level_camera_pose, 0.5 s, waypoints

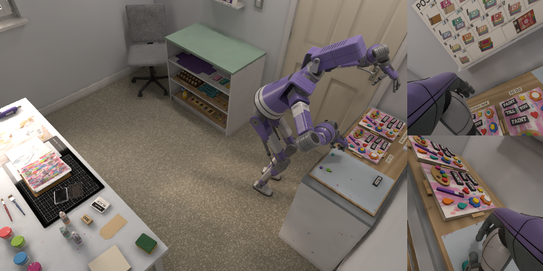R 856 1381 1222, 0 100 0, 98 -1 -18, 12, tips 18 28 107, 17 66 107, 7 43 74, -10 40 66. L 1085 1041 1419, 0 100 0, -84 0 54, 96, tips 15 12 123, 21 -106 124, 4 -106 125, -13 -107 122. Base. Camera 1440, 1 72 70, 100 -1 0
R714845555500600500598499482012t500500500i500500500m500500500r500500500 L771760605500600500416500554096t500500500i500500500m500500500r500500500 B500500500

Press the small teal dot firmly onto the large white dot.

R710851553500600500599500488012r500500499
